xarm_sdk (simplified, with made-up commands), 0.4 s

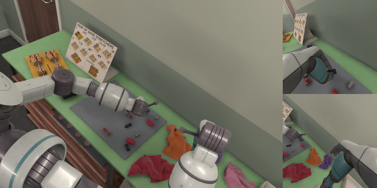R 465 -672 459, 0 0 -100, 100 0 0, 119, tips 21 -14 152, 30 130 154, 6 130 155. L 805 -314 62, 31 -29 -91, -64 -77 3, 2, tips 22 -41 153, 24 -73 155, 9 -55 80. Base. Camera -152 -605 1303, 64 23 -74, 46 -88 13
right.set_servo_cartesian([465.1, -672.0, 458.6, 179.9, 0.0, 90.0])
right.set_gripper_position(850)
right.move_thumb(21.3, -13.6, 151.9)
right.move_index(30.0, 129.6, 153.6)
right.move_middle(5.7, 130.3, 154.5)
left.set_servo_cartesian([805.3, -313.9, 61.9, 177.8, -25.0, -38.8])
left.set_gripper_position(15)
left.move_thumb(21.9, -41.4, 153.2)
left.move_index(24.5, -73.1, 155.3)
left.move_middle(8.5, -54.7, 79.6)
base.move(0.0, 0.0, 0.0)

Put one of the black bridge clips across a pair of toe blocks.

right.set_servo_cartesian([465.2, -672.1, 458.4, 179.9, 0.0, 90.0])
left.set_servo_cartesian([806.3, -308.0, 72.7, 177.8, -25.0, -38.8])
left.set_gripper_position(1)
left.move_thumb(23.2, -48.7, 151.5)
left.move_index(25.5, -65.2, 153.1)
left.move_middle(8.5, -55.4, 78.4)
